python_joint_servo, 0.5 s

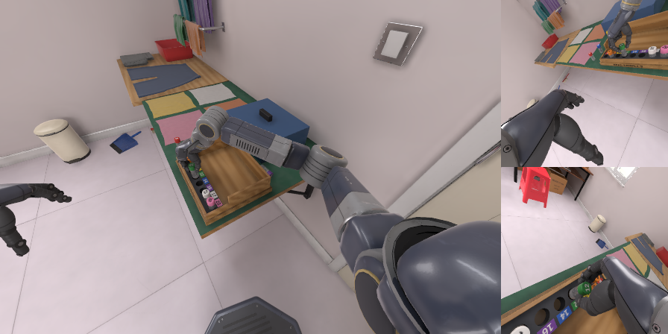R joints 14 74 -70 71 63 -66 6, 590 35 91, 1 0 -100, 70 72 0, 18, tips 15 30 124, 24 63 126, 6 63 125, -10 41 60, -21 40 54. L joints 83 74 -57 111 83 -89 4, 420 340 193, 0 -1 -100, -96 29 0, 96, tips 15 12 123, 21 -106 124, 4 -106 125, -13 -107 122, -28 -104 102. Torso joints 453. Base. Camera 110 -23 555, 66 -21 -72, -31 -95 0
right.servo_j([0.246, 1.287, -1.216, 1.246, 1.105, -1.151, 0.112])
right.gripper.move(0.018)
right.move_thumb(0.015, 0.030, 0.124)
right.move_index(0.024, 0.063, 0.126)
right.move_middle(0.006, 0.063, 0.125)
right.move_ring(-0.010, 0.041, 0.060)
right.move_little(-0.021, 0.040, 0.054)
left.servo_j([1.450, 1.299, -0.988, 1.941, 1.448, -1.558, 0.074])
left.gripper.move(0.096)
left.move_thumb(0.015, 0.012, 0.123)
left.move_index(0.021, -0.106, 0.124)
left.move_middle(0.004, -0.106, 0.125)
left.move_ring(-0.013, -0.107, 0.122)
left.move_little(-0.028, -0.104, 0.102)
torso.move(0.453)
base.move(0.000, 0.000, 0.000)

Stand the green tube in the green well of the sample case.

right.servo_j([0.246, 1.268, -1.223, 1.242, 1.092, -1.135, 0.108])
right.gripper.move(0.004)
right.move_thumb(0.016, 0.033, 0.124)
right.move_index(0.023, 0.061, 0.124)
right.move_middle(0.006, 0.062, 0.124)
